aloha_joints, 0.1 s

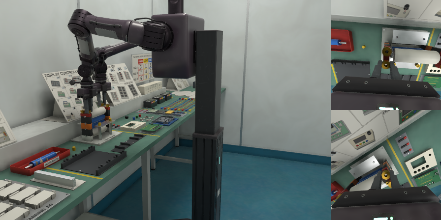R joints 92 19 -110 73 -71 7 -10, 554 -109 181, 0 0 -100, -44 -90 0, 22. L joints 103 12 -127 84 -57 16 -19, 516 69 181, 0 0 -100, -2 -100 0, 22. Torso joints 851. Base. Camera -420 1302 525, 37 -90 -22, -93 -38 -1
[1.797, 0.212, -2.211, 1.466, -1.003, 0.279, -0.332, 0.20, 1.601, 0.336, -1.923, 1.272, -1.247, 0.124, -0.166, 0.20, 0.851, 0.000, 0.000, 0.000]

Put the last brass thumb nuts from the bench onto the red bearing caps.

[1.805, 0.208, -2.230, 1.470, -0.978, 0.283, -0.811, 0.11, 1.597, 0.335, -1.922, 1.269, -1.247, 0.122, 0.322, 0.11, 0.850, 0.000, 0.000, 0.000]
